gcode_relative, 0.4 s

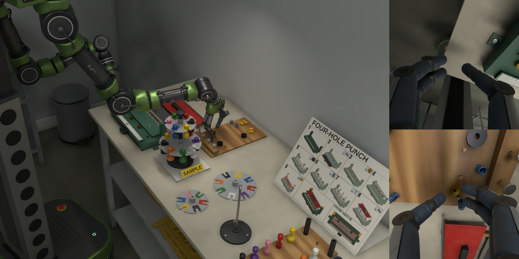R 608 -487 844, 0 0 -100, -99 11 0, 26, tips 0 -22 145, 12 21 147, -12 21 146. L 435 34 874, -17 8 -98, 0 -100 -8, 22, tips 0 20 145, 12 -20 147, -12 -18 146. Base. Camera -719 -1515 2038, 62 53 -58, 66 -75 2

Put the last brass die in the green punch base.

T1 G91 G1 X0.2 Y-0.5 Z-8.0 A0.0 B0.0 C0.0 S25.4
T2 G91 G1 X0.0 Y0.0 Z0.0 A0.0 B0.0 C0.0 S21.9
